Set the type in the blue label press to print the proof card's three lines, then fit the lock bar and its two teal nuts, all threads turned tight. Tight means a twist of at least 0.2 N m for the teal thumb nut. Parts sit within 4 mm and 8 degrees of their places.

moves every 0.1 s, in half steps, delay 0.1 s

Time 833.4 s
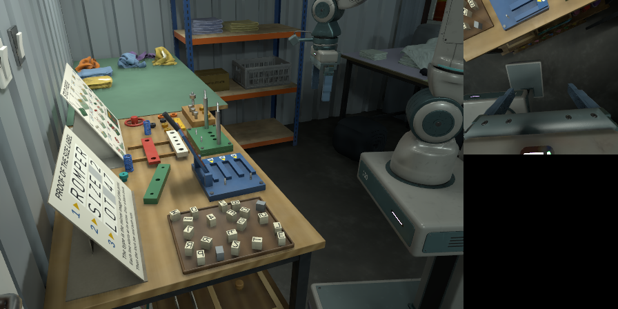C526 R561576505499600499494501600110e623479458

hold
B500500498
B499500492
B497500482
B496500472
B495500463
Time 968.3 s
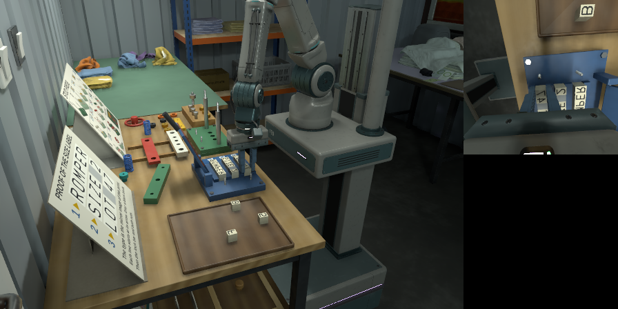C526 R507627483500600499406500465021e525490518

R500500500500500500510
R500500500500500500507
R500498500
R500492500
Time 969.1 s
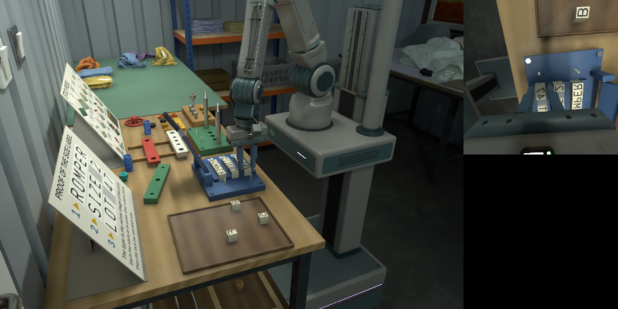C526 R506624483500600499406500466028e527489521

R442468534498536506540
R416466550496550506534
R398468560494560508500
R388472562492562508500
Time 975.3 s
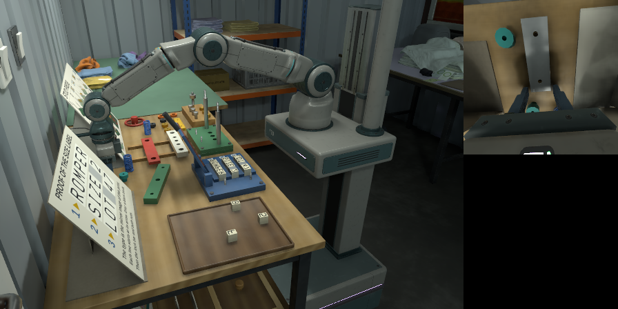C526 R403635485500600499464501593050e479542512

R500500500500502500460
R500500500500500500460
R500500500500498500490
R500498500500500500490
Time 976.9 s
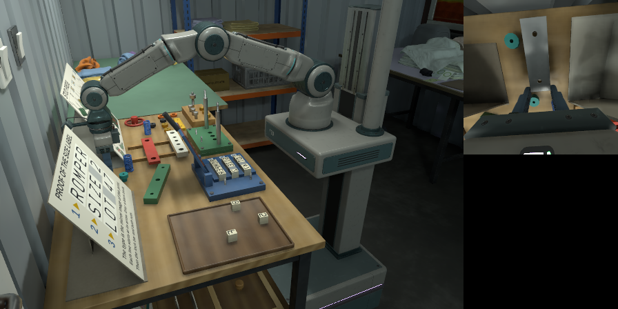C526 R403626486501600500464501593040e481537513

R538452518
R560436528
R584434538
R600444544
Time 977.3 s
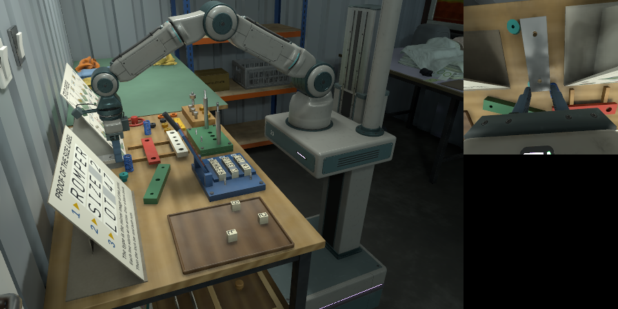C526 R412617490500600499464500593040e486525515

R610458546
R616466548
R618470548
R618470548
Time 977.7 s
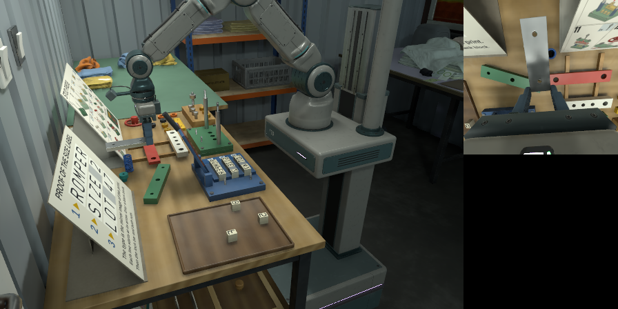C526 R435609499500600500464500593040e503504521

R618472548
R620474546
R622480538
R626486528500502500500
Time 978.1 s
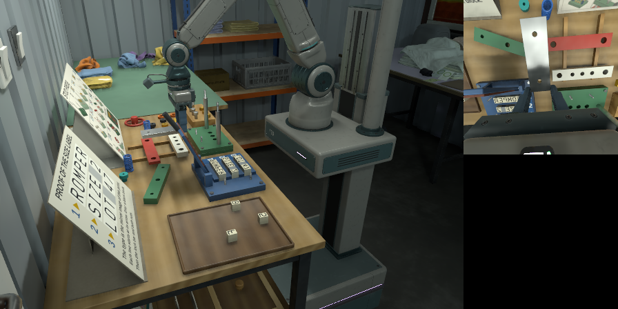C526 R460603509500600500464500593040e522489528

R628494520
R626498512
R618508494
R606516474
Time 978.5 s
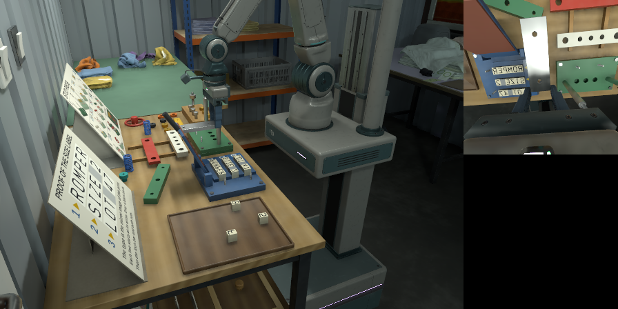C526 R486602512499600500465500594040e541481535

R588530444
R570542418498500498500
R560550402
R556550398
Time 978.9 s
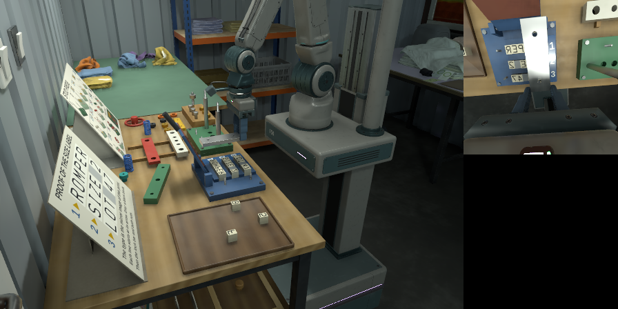C526 R503610499500600500465500594040e546481533

R552548404
R544546416
R530536442
R514524468
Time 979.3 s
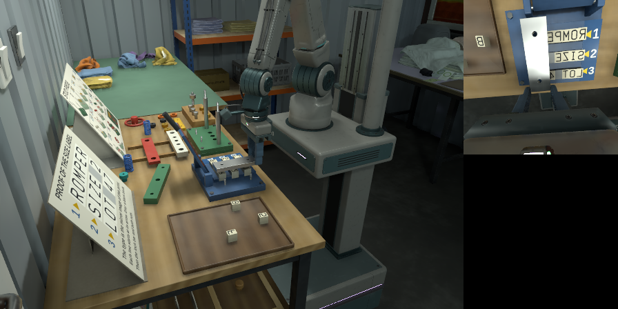C526 R514620481500600500465500594040e540485519

R504510488
hold
hold
hold
R502506500
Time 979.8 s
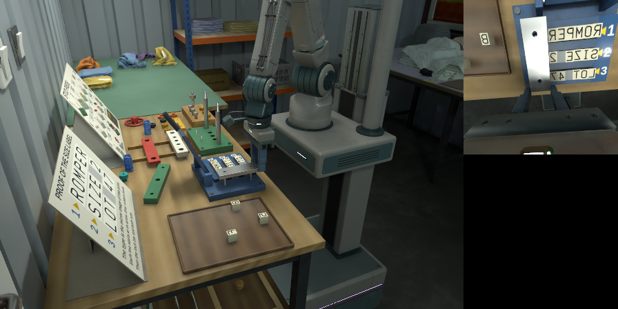C526 R515622478501600499465501594040e538487515

R504512500
R502512500
R500508500
R498506498
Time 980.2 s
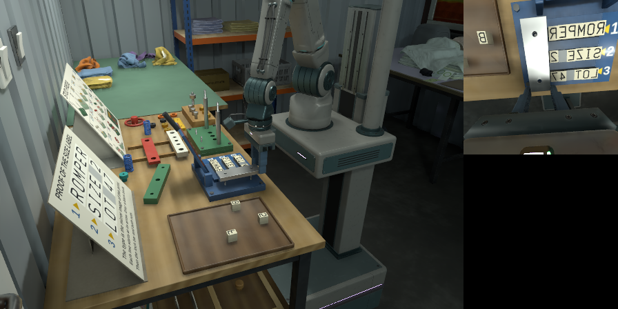C526 R515624478501600499465501594040e537487513

R498504498
R498504500
R500504502
R502504502
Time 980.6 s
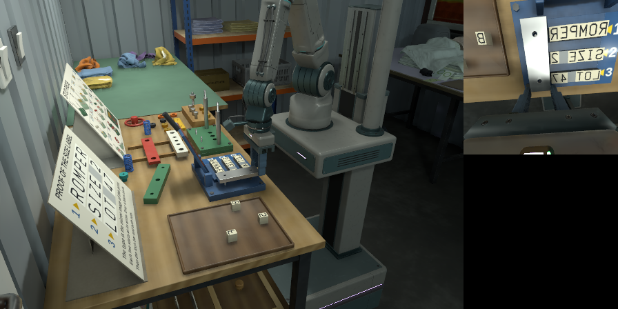C526 R515625478501600499465501594040e536488512

hold
hold
hold
R500506500
R500512500
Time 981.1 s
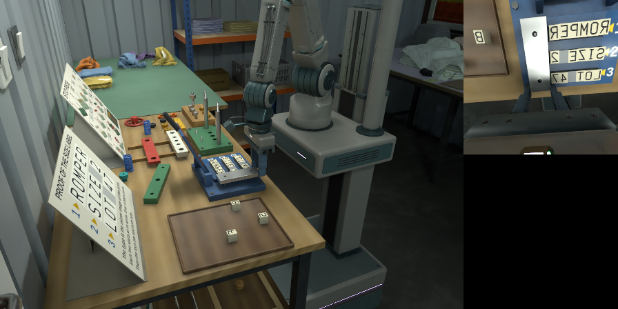C526 R515626478501600499465501594040e536488512

R500512500
R498506500
hold
R500500500500500500510
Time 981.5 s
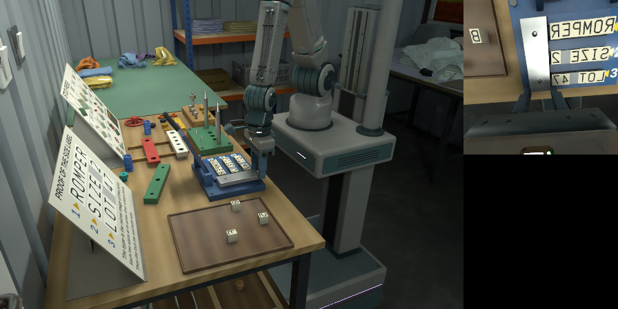C526 R515628478501600499465501594040e534490510

R500500500500500500507
hold
hold
R500498500
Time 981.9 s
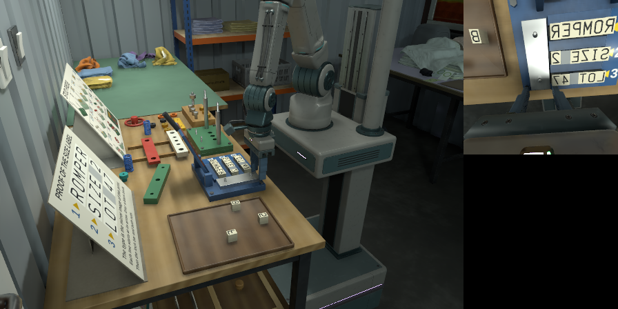C526 R515628478501600499465501594047e534490510

R500486502
R500474502
R498472502
R492478504500498500489
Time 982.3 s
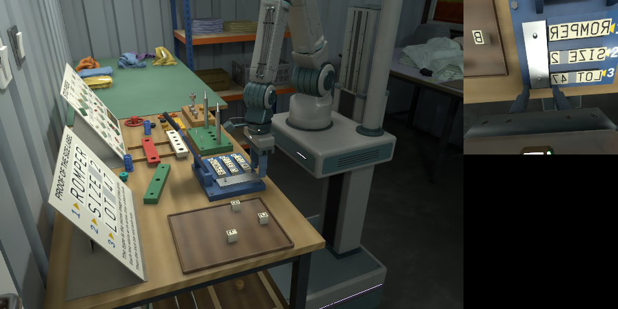C526 R515625479501600499465501594047e536488512

R474476514500492500500
R452468528500484500500
R424466546500476500500
R404468556500472500500
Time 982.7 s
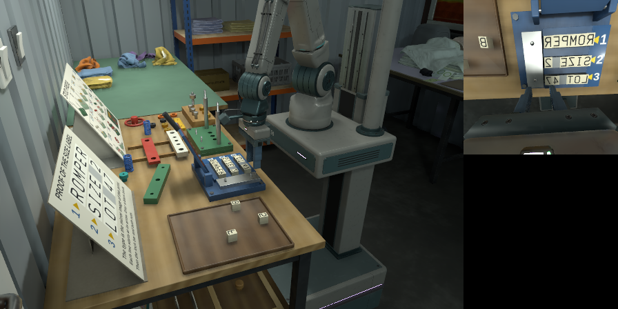C526 R510620481500600499460501592036e537486518

R396470562500468500500
R394470562500468502500
R392472560502468502500
R390474556502468500500
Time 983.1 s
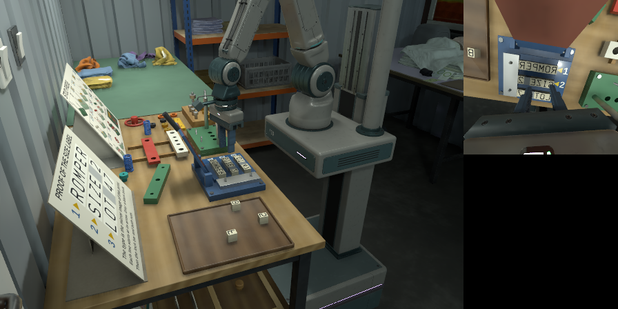C526 R489613494500600499441501581036e532485527

R386478548500470500500
R384480540500472500500
R382486528502472502500
R382492516502474502500
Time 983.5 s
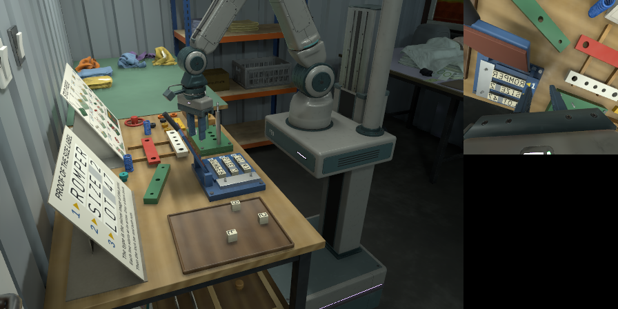C526 R463608505501600499423501564036e519490533

R386504492500480500500
R388512468500484500500
R390520450500484502500
R394526442500486502500
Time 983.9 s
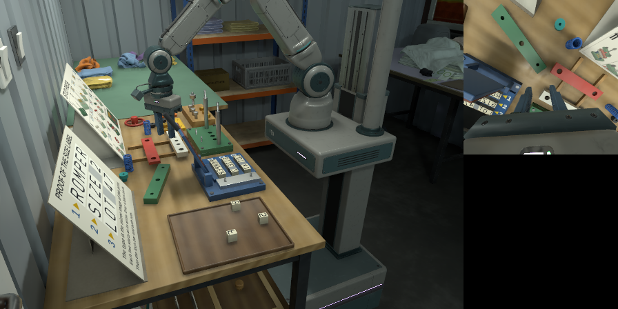C526 R442608503501600499415501553036e506498532

R402538440500488502500
R412550440500492502500
R430560444500496502500
R448562452
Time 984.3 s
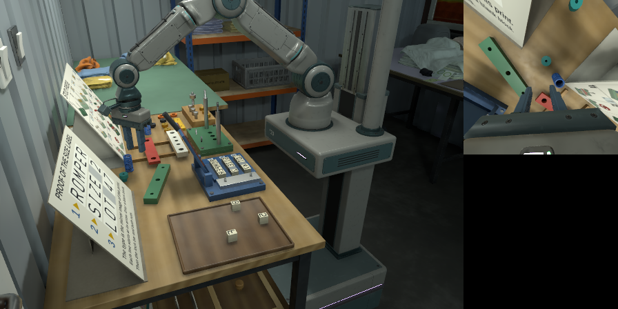C526 R421616492501600500411501545036e490515525

R470550466
R486532482
R496512494
hold
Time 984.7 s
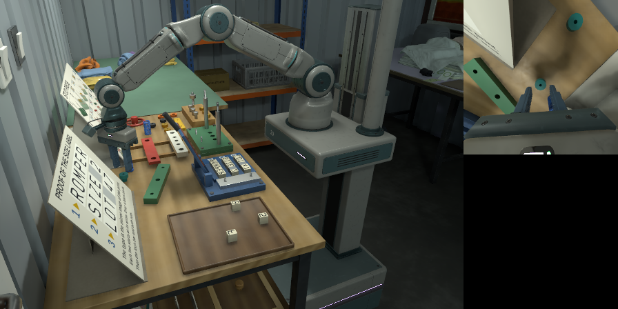C526 R413626485501600500411501545036e483528519

R500500500
hold
R500502500
R500510500
R500520498
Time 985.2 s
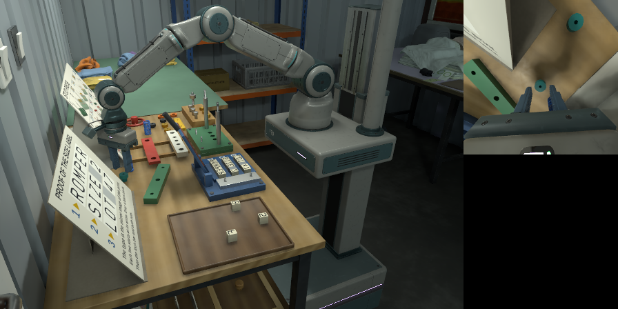C526 R413627484500600500411500545036e483528519

R500524498
R500522500500498500500
R502516502
R502510500500500500465
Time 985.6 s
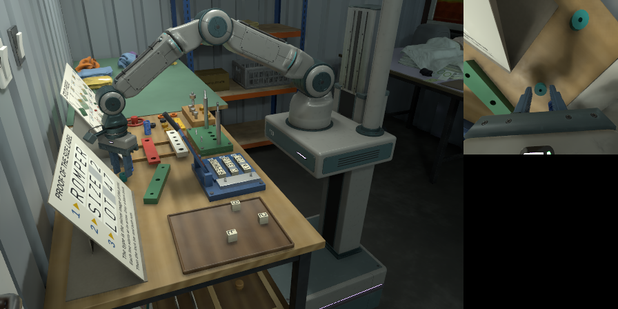C526 R413631484500600500410500545036e482530518

hold
hold
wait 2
R500494500
R500484502
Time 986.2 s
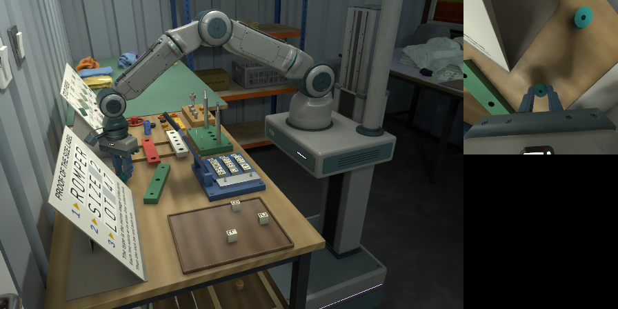C526 R413632484500600500410500545026e482530518

R506466506
R516450514
R536436528500498500500
R556430540500496498500
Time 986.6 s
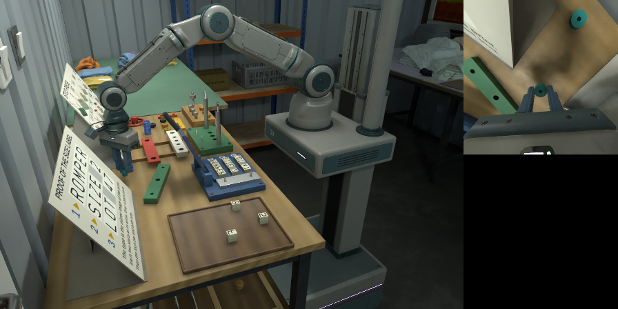C526 R415626485500600499410500545026e484526520

R576432548500488498500
R588440552500478498500
R598448552500470500500
R602454552500464500500
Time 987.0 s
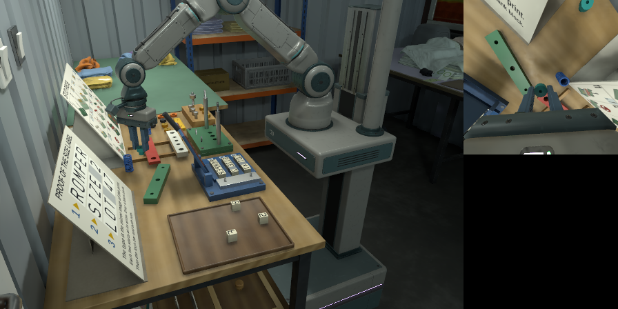C526 R432611496500600499406500534026e501503530

R604460548500462498500
R604464540500460498500
R604478518500452498500
R602494492500444498500
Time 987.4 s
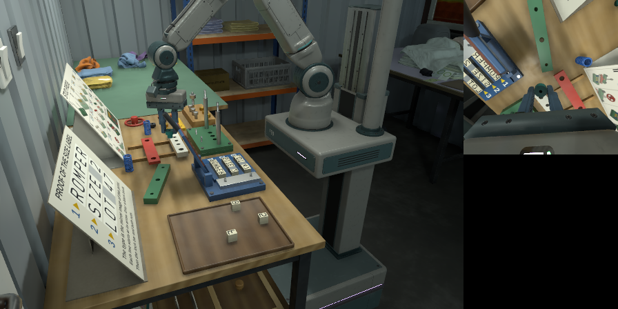C526 R451604504500600499401500511026e514493536

R600510464502438498500
R598522446500434500500
R592530430500428500500
R578534422500424500500
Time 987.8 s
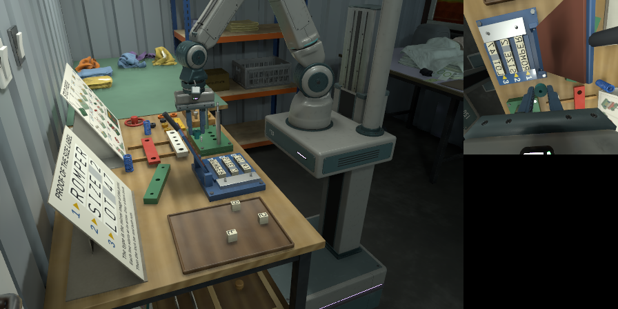C526 R472605498500600500405500468026e524487537

R564538412500420500500
R552540408498420500500
R542540414498426500500
R534538426500438500500
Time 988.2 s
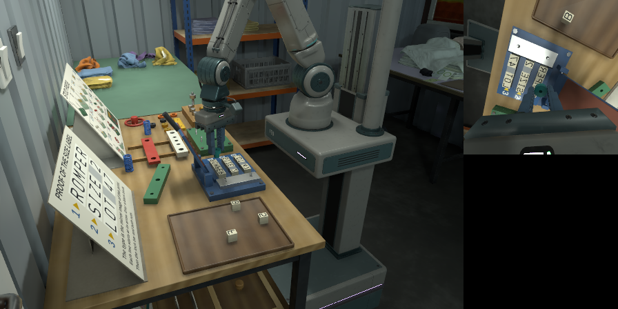C526 R486613481500600500437500422026e520490530

R522528450500458500500
R512520474500478500500
R504510492498492500500
hold
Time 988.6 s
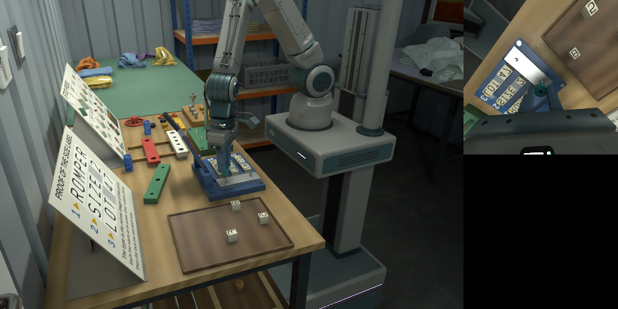C526 R491619470500600500466500406026e514495523

hold
hold
R498504502
R496510502
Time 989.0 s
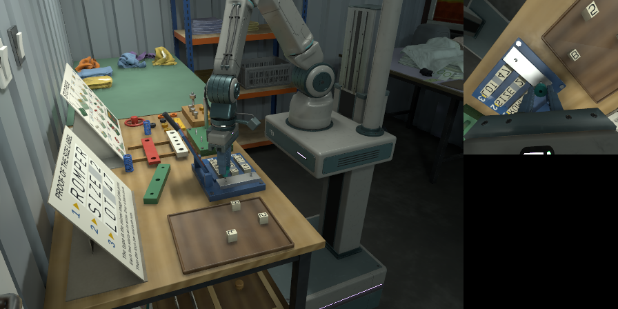C526 R491619469500600499467499406026e514495523

R498512500
R502508498
R504506498
R504506498
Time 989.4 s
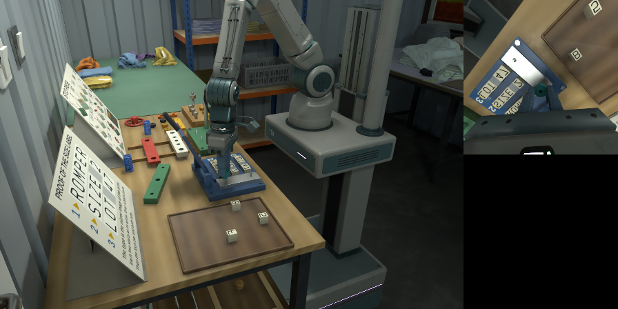C526 R491621469500600499467499406026e513496522

R500508500
R500508500
R500508502
R500508500
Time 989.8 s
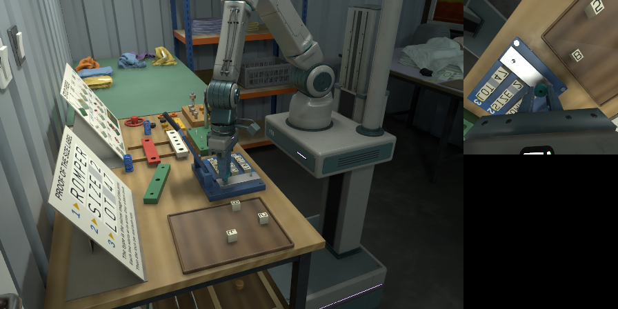C526 R491623469500600499467499406026e512497521

hold
R500506500
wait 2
R500504500500548498500
R500502500500598498500
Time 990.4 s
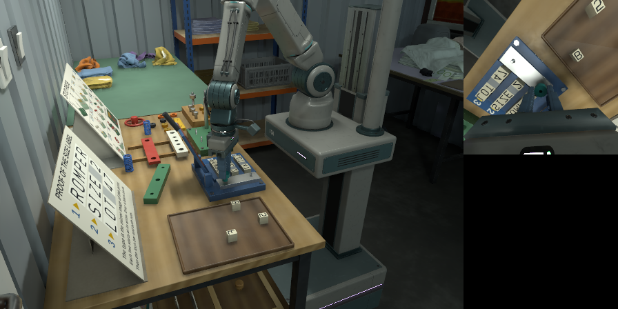C526 R491623469500600499467499406026e512497521

R500502500502622500500
R498502500502624500500
R498502500500624500500
R498502500500626500500
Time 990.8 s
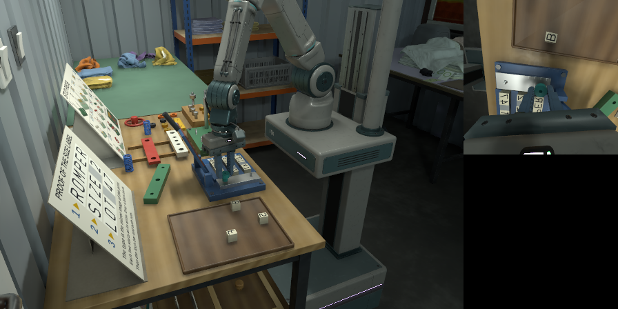C526 R491623469500600499406500466026e519495515

R498502500500624500500
R498502500500624500500
R498502500500624500500
R498502500500624500500
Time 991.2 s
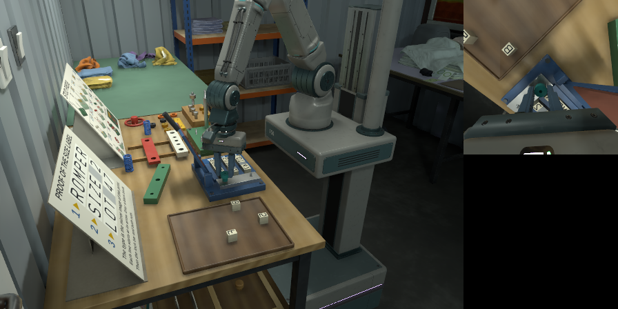C526 R491623469500600499414501552026e525494509

R498502500500624500500
R498502502500624500500
R496502502500624500500
R496502502500626500500
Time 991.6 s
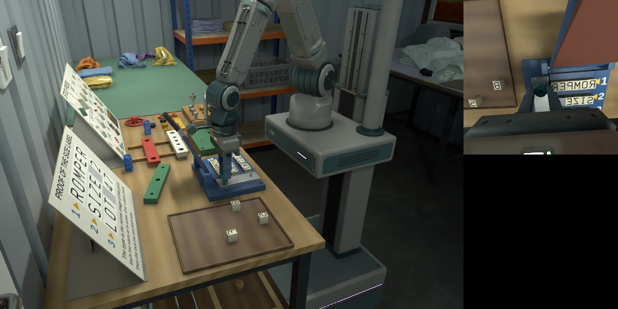C526 R491623469500600499475501597026e529494505

R496502502500626500500
R496502502500624500500
R496502502500624500500
R498502504502624500500
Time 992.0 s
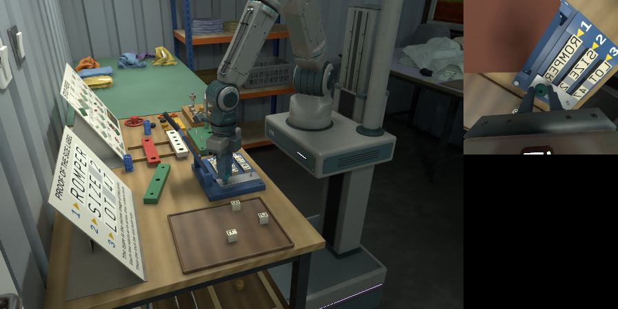C526 R491623469501600499568500573026e536495498

R498502504502624502500
R498502504502624502500
R498502504502624500500
R498502504500624500500
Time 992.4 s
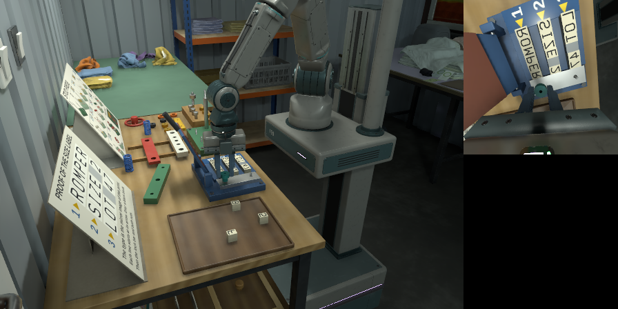C526 R491623469501600499600499504026e541497493

R498502504502626500500
R498500504502618500500
R498500504502576500500
hold
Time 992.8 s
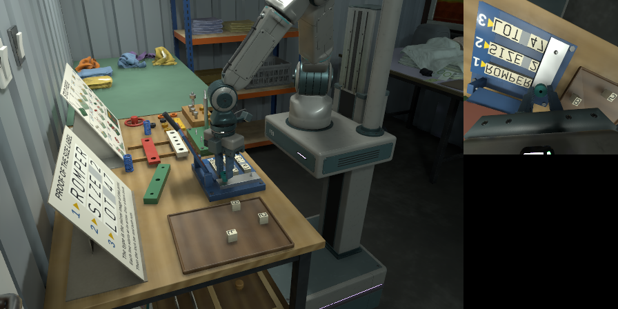C526 R491624469501600499561499421026e548500485

hold
hold
R500500504502500502510
R500500504502500502507
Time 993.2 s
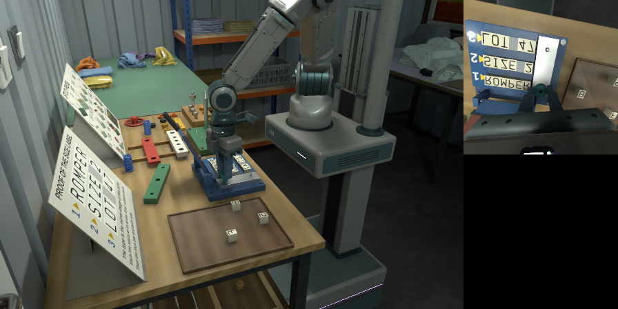C526 R491624469501600499557499418026e548500485

hold
hold
R500502498500474500500
R500502498500426500500
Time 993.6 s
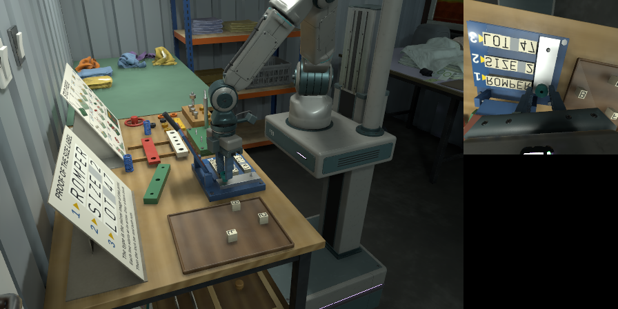C526 R491624470500600500558500418033e548500485

R498500500500392498500
R498500500500380498500
R500500500500380500500
R500500500498378500500
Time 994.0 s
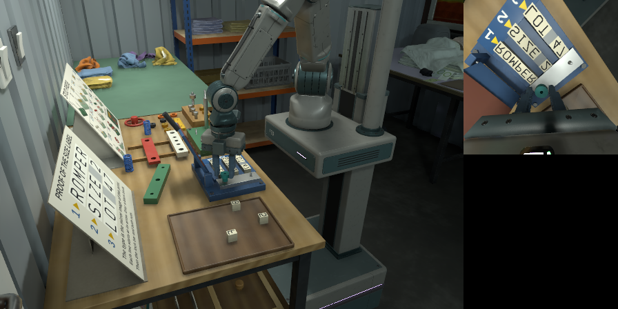C526 R490624469501600500598499480033e543498490

R500498500500378500500
R498500500500380500500
R500500500500380500500
R500500500500380498500
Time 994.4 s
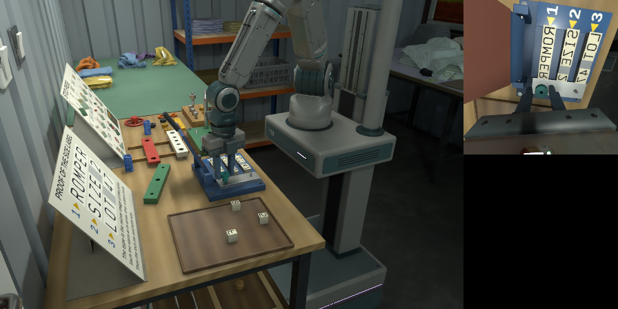C526 R490624469500600500571500571033e535495498

R500500500500380498500
R500500500500380500500
R500500500500378500500
R500500502500378500500
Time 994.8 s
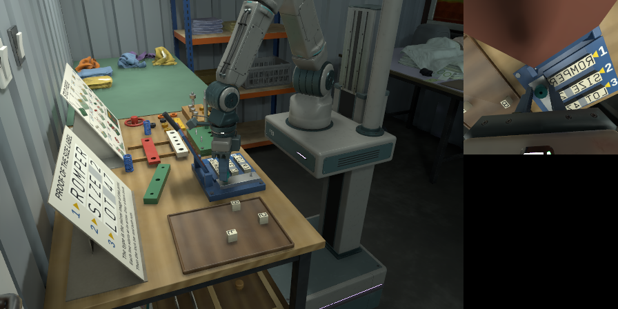C526 R490624469500600500502500600033e531494502

R500500500500380500500
R500500500500380500500
R500500500500380500500
R500500502500380498500
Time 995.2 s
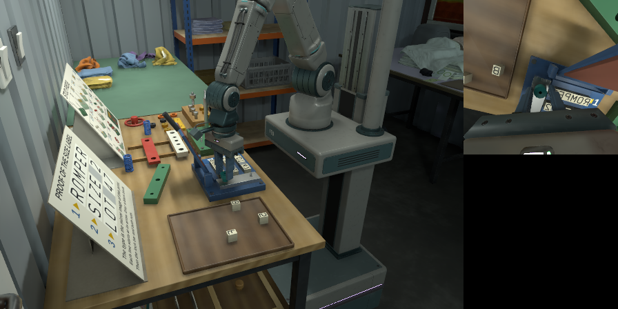C526 R490624469500600499425500566033e525494508

R500500502500380500500
R500500500500378500500
R502500500500378500500
R500500500500380500500
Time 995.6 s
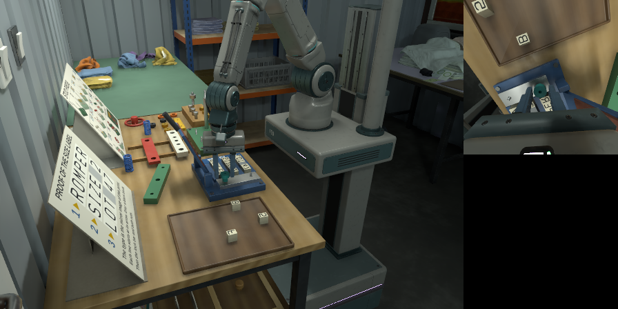C526 R491624469500600500401500484033e519495513

R500500500500406500467
R500500500500452500500
hold
hold
